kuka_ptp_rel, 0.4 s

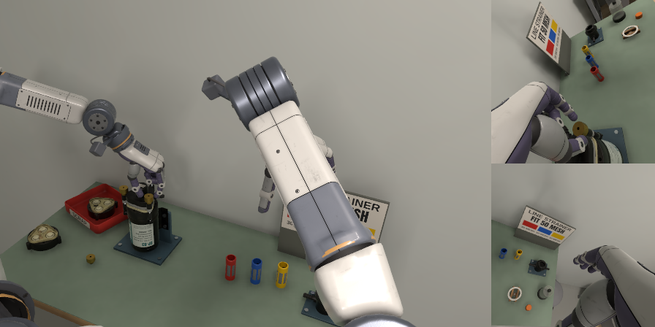R joints 104 53 -69 113 -101 98 -123, 513 -216 473, 0 0 -100, 100 0 0, 96, tips 15 -12 123, 21 106 124, 4 106 125, -13 107 122, -28 104 102. L joints 108 56 -124 101 104 -34 -11, 567 228 215, 0 0 -100, -68 74 1, 14, tips 16 -27 124, 15 -67 125, 6 -45 70, -10 -41 63, -22 -40 56. Torso joints 762. Camera 13 -544 875, 66 55 -52, 67 -74 6

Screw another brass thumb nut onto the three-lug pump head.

R: PTP_REL {A1 0.17, A2 -0.12, A3 0.06, A4 -0.31, A5 0.12, A6 0.13, A7 -0.18}
L: PTP_REL {A1 -4.08, A2 0.98, A3 6.66, A4 7.73, A5 -33.85, A6 -10.98, A7 50.53}
L: GRIP(13.8)
L: SET_thumb({thumb_x -1.1, thumb_y 0.4, thumb_z 0.0})
L: SET_middle({middle_x 0.0, middle_y 0.1, middle_z 1.5})
L: SET_ring({ring_x 0.0, ring_y 0.1, ring_z 0.9})
L: SET_little({little_x -0.6, little_y 0.1, little_z 1.4})
SET_torso({t1 -2.1})
